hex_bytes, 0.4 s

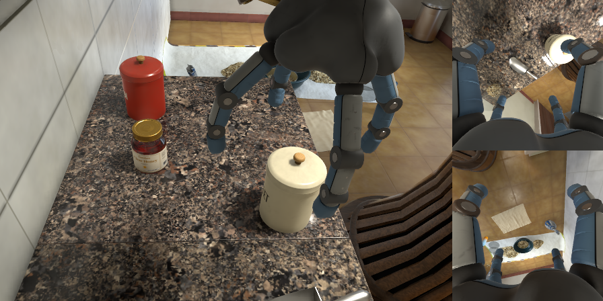R 325 289 1263, -10 100 2, -57 -7 82, 195, tips 0 -110 179, 109 0 179, 0 109 179, -109 0 179. L 100 262 315, -7 100 -1, -15 0 99, 173, tips 0 97 179, 96 0 179, 0 -96 179, -96 0 179. Camera 554, 4 67 74, 100 -6 0

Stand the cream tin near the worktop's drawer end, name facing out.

7F98028018008008000008008008008008008008008008008008008006BDA6097F9D486A4F23E58007938017558007FF8008AC7FF8AB8007FF
